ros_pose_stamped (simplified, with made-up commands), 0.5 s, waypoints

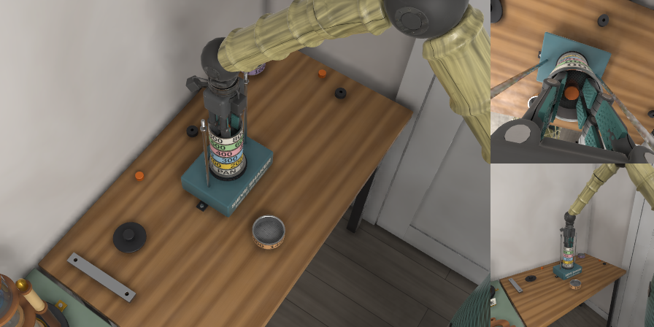R 750 -360 234, 0 0 -100, -29 -96 1, 27. Camera 444 425 1458, 16 -49 -86, -95 -32 0
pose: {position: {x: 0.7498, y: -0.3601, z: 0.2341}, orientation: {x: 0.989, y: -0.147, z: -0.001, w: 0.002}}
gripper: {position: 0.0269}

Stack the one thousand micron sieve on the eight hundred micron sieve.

pose: {position: {x: 0.7502, y: -0.3607, z: 0.2523}, orientation: {x: 0.989, y: -0.146, z: -0.001, w: 0.003}}
gripper: {position: 0.0245}
